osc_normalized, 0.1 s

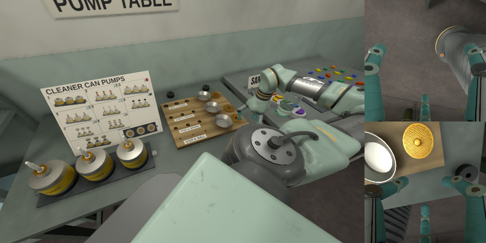R 102 -625 73, 0 0 -100, -96 -27 0, 69, tips 0 -43 146, 37 21 146, -37 21 147. L 301 383 188, 0 0 -100, 33 -95 0, 142, tips 0 82 147, 71 -41 147, -71 -41 147. Base. Head -50 48. Camera 72 -61 568, 43 -52 -74, -77 -64 0

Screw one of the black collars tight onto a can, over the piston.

[-0.091, -0.105, -0.043, 0.006, 0.000, 0.112, 0.02, 0.000, 0.000, 0.000, 0.000, 0.000, 0.000, 0.000, 0.000, 0.000, 0.000, 0.000, 0.000, 0.000, 0.000, 0.000, -1.00, 0.000, 0.000, 0.000, 0.000, 0.000, 0.000, 0.000, 0.000, 0.000, 0.000, 0.000, 0.000, 0.000, 0.000]
